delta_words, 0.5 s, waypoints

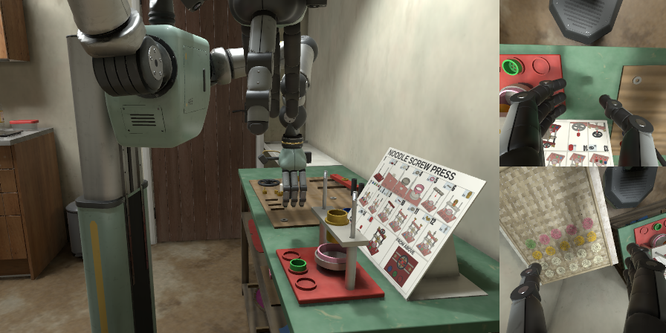R 18 29 398, 0 100 0, 15 0 99, 126, tips 0 -75 145, 23 74 147, 0 74 147, -23 74 147. L 118 325 1025, 0 100 0, -5 0 100, 51, tips 0 35 145, 23 -33 147, 0 -34 146, -23 -34 146. Base. Camera 469, 0 22 98, 100 1 0

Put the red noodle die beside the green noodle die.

R right 0 tipaway 0 L right 127 up 25 away 134 ccw 2 tipleft 1 open 1t500500500i500500500m500500500r500500500 B500500500
